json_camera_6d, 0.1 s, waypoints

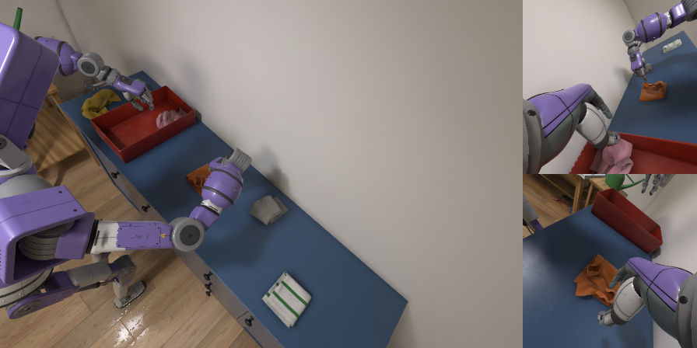R -173 24 1056, -6 63 78, -72 -57 40, 33, tips 15 14 124, 15 81 126, 6 44 74, -10 40 66. L -466 -267 1034, 15 55 82, -99 2 17, 18, tips 15 -24 124, 15 -70 126, 6 -43 75, -10 -40 66. Base. Camera 1000, 16 -53 -83
{"right": {"position": [-0.173, 0.024, 1.056], "rotation": [-0.693, 0.537, -0.481, -0.719, -0.566, 0.403], "gripper": 0.033, "thumb": [0.015, 0.014, 0.124], "index": [0.015, 0.081, 0.126], "middle": [0.006, 0.044, 0.074], "ring": [-0.010, 0.040, 0.066]}, "left": {"position": [-0.466, -0.267, 1.034], "rotation": [-0.082, 0.834, -0.546, -0.985, 0.015, 0.171], "gripper": 0.018, "thumb": [0.015, -0.024, 0.124], "index": [0.015, -0.070, 0.126], "middle": [0.006, -0.043, 0.075], "ring": [-0.010, -0.040, 0.066]}, "base": [0.000, 0.000, 0.000]}

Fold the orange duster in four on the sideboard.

{"right": {"position": [-0.189, 0.021, 1.056], "rotation": [-0.694, 0.539, -0.476, -0.719, -0.550, 0.425], "gripper": 0.020, "thumb": [0.015, 0.024, 0.124], "index": [0.015, 0.069, 0.126], "middle": [0.006, 0.044, 0.074], "ring": [-0.010, 0.041, 0.065]}, "left": {"position": [-0.465, -0.267, 1.035], "rotation": [-0.082, 0.834, -0.546, -0.985, 0.016, 0.171], "gripper": 0.017, "thumb": [0.015, -0.024, 0.124], "index": [0.015, -0.070, 0.125], "middle": [0.006, -0.043, 0.074], "ring": [-0.010, -0.040, 0.066]}, "base": [0.000, 0.000, 0.000]}
